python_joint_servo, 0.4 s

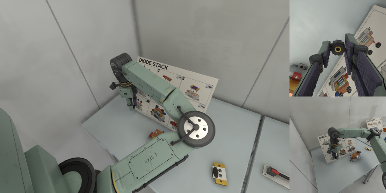R joints 27 105 -70 114 -68 100 -34, 573 226 100, 1 1 -100, 82 57 1, 24. Torso joints 602. Base. Camera 322 -221 612, 45 59 -67, 72 -68 -11
arm.servo_j([0.476, 1.828, -1.227, 1.992, -1.195, 1.754, -0.586])
arm.gripper.move(0.024)
torso.move(0.602)
base.move(0.000, 0.000, 0.000)

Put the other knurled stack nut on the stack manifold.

arm.servo_j([0.770, 1.835, -1.134, 2.115, -1.108, 1.783, -1.466])
arm.gripper.move(0.017)
